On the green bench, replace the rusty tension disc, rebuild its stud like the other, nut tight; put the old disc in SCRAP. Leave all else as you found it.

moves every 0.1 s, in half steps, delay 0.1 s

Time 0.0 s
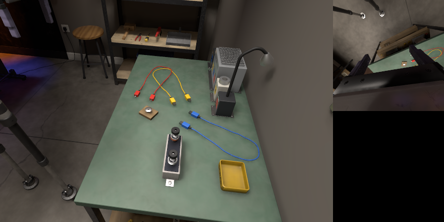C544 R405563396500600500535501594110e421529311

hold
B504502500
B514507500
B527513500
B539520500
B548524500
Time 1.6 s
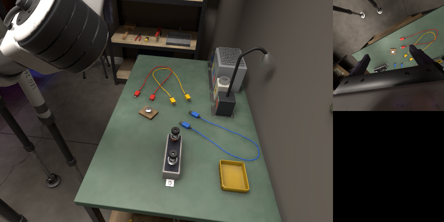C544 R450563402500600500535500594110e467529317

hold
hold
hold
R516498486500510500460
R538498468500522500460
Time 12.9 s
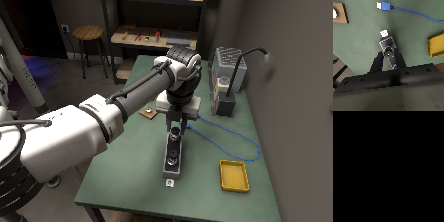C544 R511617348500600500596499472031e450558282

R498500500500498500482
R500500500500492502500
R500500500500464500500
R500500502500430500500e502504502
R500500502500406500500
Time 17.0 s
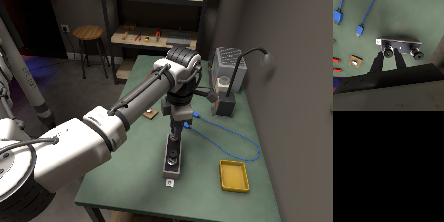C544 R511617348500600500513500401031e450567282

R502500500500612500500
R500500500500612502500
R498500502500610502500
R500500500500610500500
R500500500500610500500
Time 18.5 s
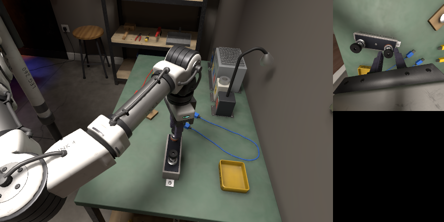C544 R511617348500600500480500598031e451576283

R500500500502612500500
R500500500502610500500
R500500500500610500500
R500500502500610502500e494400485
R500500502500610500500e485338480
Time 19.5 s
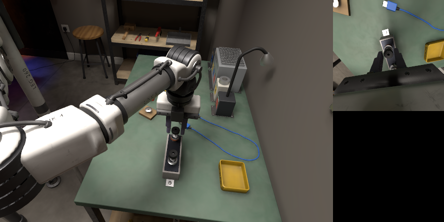C544 R511617348500600500598500480031e450558282

R500500500500502500500
hold
R500500500500500500482
R500500500500498500500
R500500500500492500500
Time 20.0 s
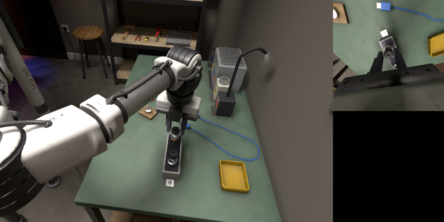C544 R511617348500600500596500472031e450558282

R500500500500462500500
R500500500500430500500e500502500
R500500500500408500500
R500500500500396500500
R500500500500390500500e500512498
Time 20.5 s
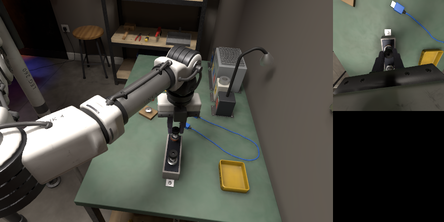C544 R511617348500600500599500516024e450560282

R500500500500388498500
R500500500500388498500e500502500
R500500500500388500500
R500500500500390500500
R500500500500390500500e500504500
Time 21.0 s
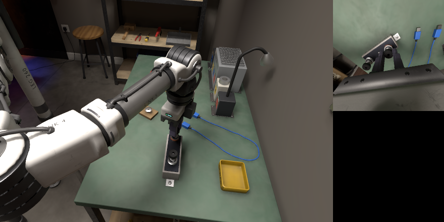C544 R511617348500600500537500593024e450562282

R500500500500390498500
R500500500500388498500
R500500500500388500500e502506502
R500500500500388500500
R500500500500390498500e500502500
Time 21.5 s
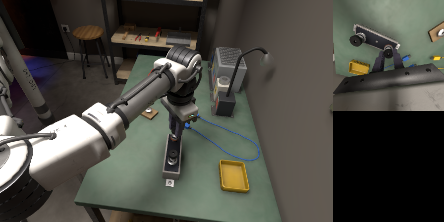C544 R511617348500600500440500580024e450564282

R500500500500390498500
R500500500500388498500e500502500
R500500500500388498500
R500500500500390498500e500504500
R500500500500390498500
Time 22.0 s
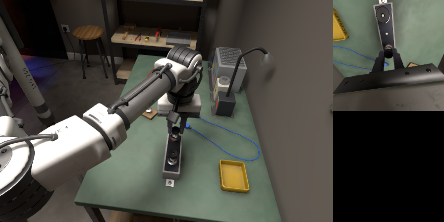C544 R511617348499600500400499490024e450565282

R500500500500388498500e498500498
R500500500502388498500
R500500500502388498500e498502498
R500500500502388498500
R500500500502390498500
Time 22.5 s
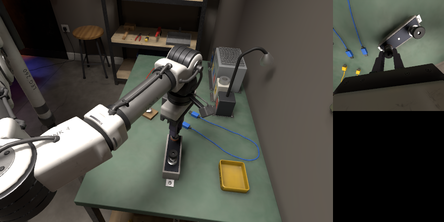C544 R511617348499600500457499410024e451566282

R500500500500392498500e500506498
R500500500500398500500
R500500500500412500500e500502498
R500500500500446500500
hold
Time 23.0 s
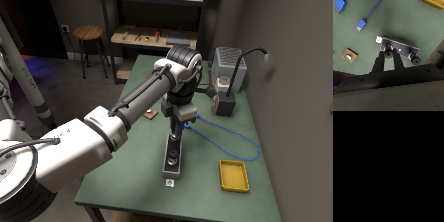C544 R511617348500600500548500412024e451567282

hold
hold
R500500500500502500510
R500500500500508500508
R500500500500536500500
R500500500500570500500e500496498
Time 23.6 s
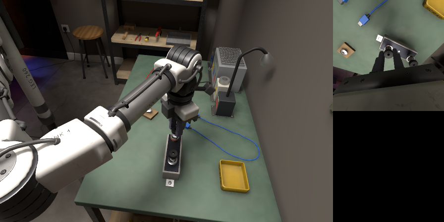C544 R511617348500600500553500415024e451567282

R500500500500594500500
R500500500500604500500
R500500500502610500500
R500500500502612500500
R500500498500612502500
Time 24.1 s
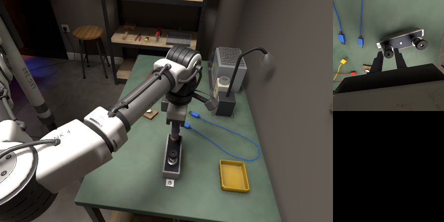C544 R511617348500600500463501407032e450569282

R500500500500610502500
R500500502500610500500
R500500500500610500500
R500500500500610502500
R500500500500612502500
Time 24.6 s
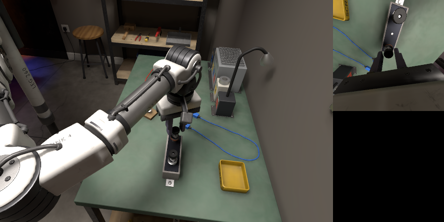C544 R511617348500600500404500473032e451571282

R500500500500612500500
R500500500500610500500
R500500500500610500500
R500500500500612502500
R500500500502612502500
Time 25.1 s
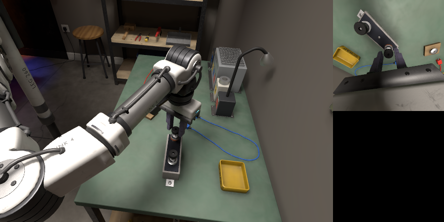C544 R511617348500600500427500568032e451574283

R500500500502612500500
R500500500500610500500
R500500500500610502500
R500500500500610502500
R500500500500612500500
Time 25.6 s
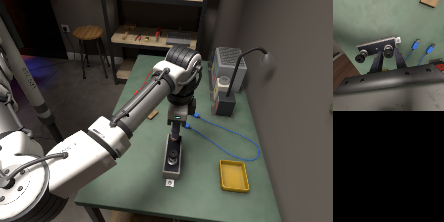C544 R511617348500600500521500598032e451577284

R500500500500612500500
R500500502500610500500
R500500502500610502500e493400483
R500500500500610502500e485326480
R499498494500606500500
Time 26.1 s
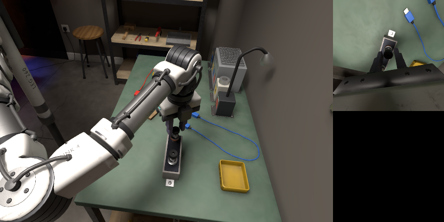C544 R511617349500600500594500534032e451573283

R498498498502588500500
R500502500502552500500
R502500500500520500500
hold
hold
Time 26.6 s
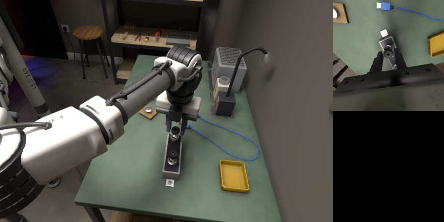C544 R511617348500600500596500472032e450559282

R500500500500498500482
R500500500500490500500
R500500500500462500500e498496498
R500500500500432498500
R500500500500408498500
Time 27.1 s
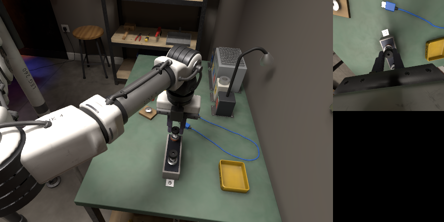C544 R511617348500600500600500498024e450559282

R500500500500394500500e500512498
R500500500500390498500
R500500500500390498500e500504500
R500500500500388498500
R500500500500388498500e500504500
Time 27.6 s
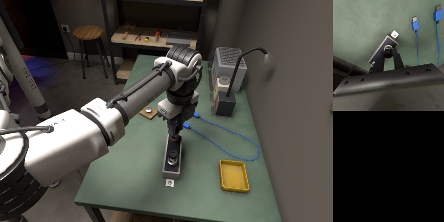C544 R511616348500600500564500577024e450561282

R500500500500390498500
R500500500500390498500
R500500500500388500500e502508502
R500500500500388500500
R500500500500388498500e500502500
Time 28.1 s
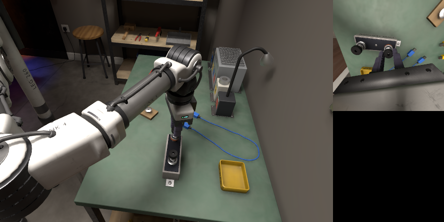C544 R511616348500600500467500594024e450563282

R500500500500390498500
R500500500500390498500e500502500
R500500500500388498500
R500500500500388498500e500504500
R500500500500390498500
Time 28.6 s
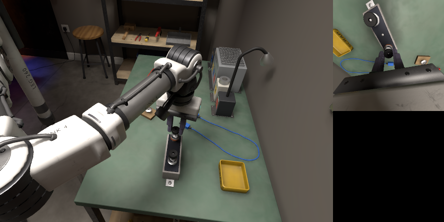C544 R511616348500600500401499511024e450565282

R500500500500390498500e500504500
R500500500500388498500
R500500500500388498500e500502500
R500500500500388498500
R500500500502390498500
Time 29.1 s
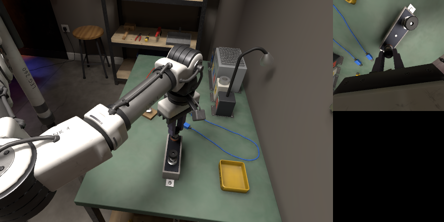C544 R511616348499600500431499427024e451566282

R500500500502390498500
R500500500502388498500e497498496
R500500500502390498500
R500500500502398498500e497500496
R500500500502412500500
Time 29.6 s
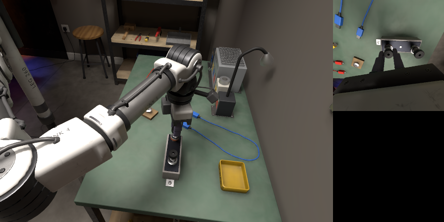C544 R511616348500600500525500403024e451567282

R500500500500446500500
hold
hold
hold
R500500500500502500510
R500500500500508500507
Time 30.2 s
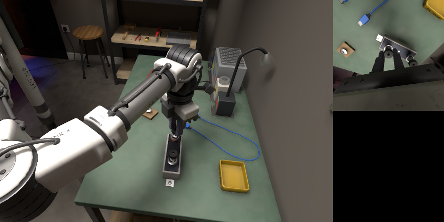C544 R511616348500600500555500416024e451567282

R500500500500538500500
R500500500502570500500e497496496
R500500500502594500500
R500500500500606500500e500496498
R500500500500610502500
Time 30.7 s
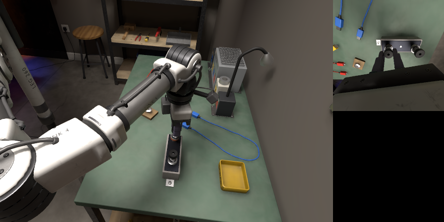C544 R511616348500600500503500400024e450567282

R500500500502610502500
R500500500502612500500
R500500500500612500500
R500500500500612502500
R500500500500612502500
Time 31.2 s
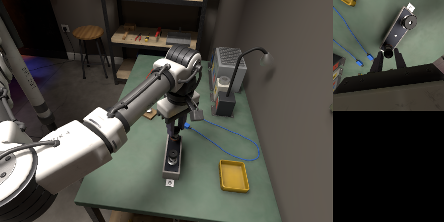C544 R511616348500600500416500446031e450568282

R500500500500612500500
R500500500500610500500
R500500500500610500500
R500500500500612502500
R500500500502612502500
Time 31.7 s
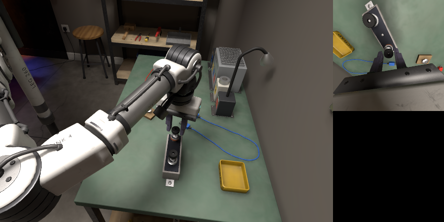C544 R511616348500600500410500544031e451571282

R500502500500612500500
R500500500500612500500
R500500502500612500500
R500500500500610502500
R500500500502610502500
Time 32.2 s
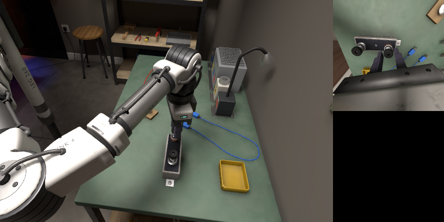C544 R511616348500600500492500600031e451574283

R500500500500612500500
R498500500500612500500
R500500502500612500500
R500500500500610500500e492398485
R500500500500602500500e488354486
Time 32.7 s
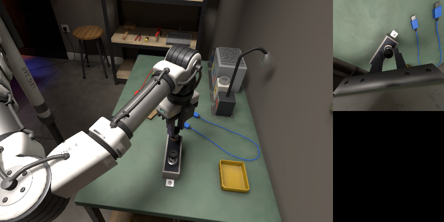C544 R511617349500600500581500559031e451578284

R497498496500588500500
R500502500502554502500
hold
hold
hold
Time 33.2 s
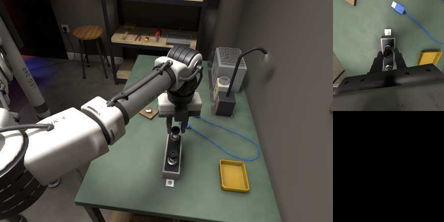C544 R511616348500600500600500510031e450560282

hold
R500502500500498500482
R500500500500492500500
R500500500500464500500e498498498
R500500500500432498500
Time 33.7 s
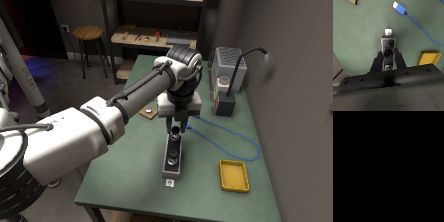C544 R511616348500600500599500516031e450560282

R500500500500410498500
R500498500500398500500e502506502
R500498500500392500500
R500498500500392498500e500502500
R500498500500392498500
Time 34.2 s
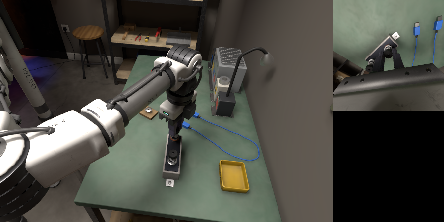C544 R511616348500600500551500586024e450562282

R500498500500392498500
R500498500500392498500e500504500
R500498500500392498500
R500498500500390498500
R500498500500390498500e500504500
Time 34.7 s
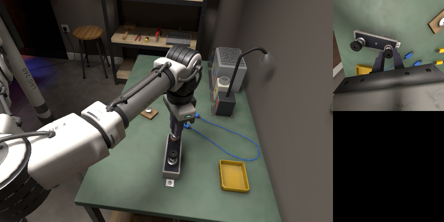C544 R511616348500600500455500589024e450563282

R500498500500392498500
R500496500500392498500e500502500
R500496500500392498500
R500496500500392498500e500502500
R500496500500392498500
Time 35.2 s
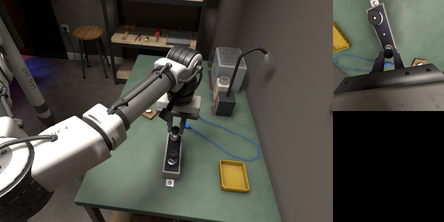C544 R511616348499600500401499510024e450565282

R500496500500390498500e500502500
R500496500500390498500
R500496500500392498500e498498498
R498496500502392498500
R498496500502392498500e498500498
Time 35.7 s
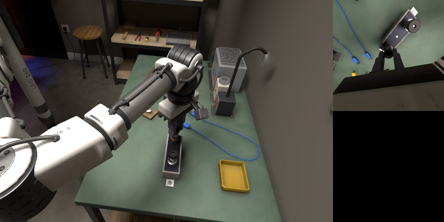C544 R511616348499600500446500416024e451566282

R500498500500392498500
R500502500500394498500
R500502500500400500500e502506500
R500500500500414500500
R500500500500448500500
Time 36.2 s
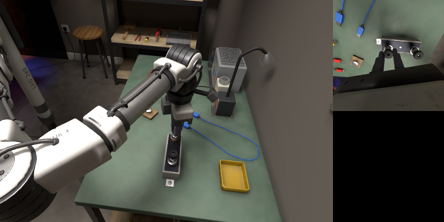C544 R511616348500600500535500406024e450567282

hold
hold
R500498500500500500500
hold
hold
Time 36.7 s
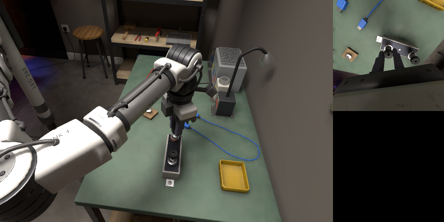C544 R511616348500600501543501410024e450568282

R500494500
R497486505
R490482526e509482509
R481488551
R474512572
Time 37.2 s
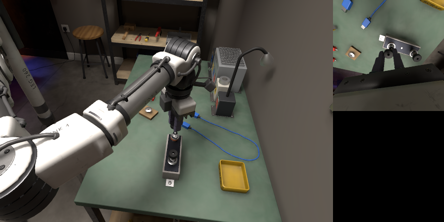C544 R510613352500600500542500409024e451566283

R470538583500502500500
R474566572
R481584553500502500500e522536523
R490582530
R496568513
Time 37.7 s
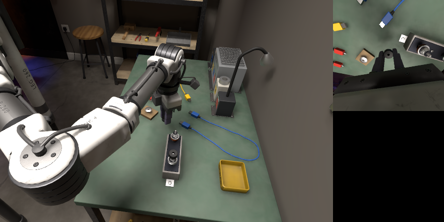C544 R503628369500600500541500409024e459571290

R499548504
R500530502
R500516500
R500510500
hold
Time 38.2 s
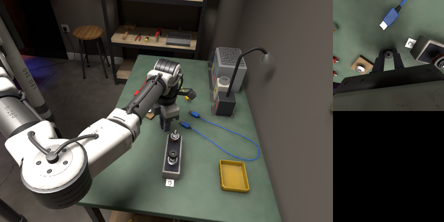C544 R503638370500600500541500409024e459577291

R500502500
hold
hold
R500502500500502500514
hold
R500502500500500500500
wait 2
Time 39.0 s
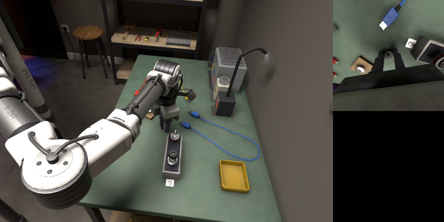C544 R503638370500600500541500409038e459578291

hold
R500492500
R500480500
R500464498
R501446494
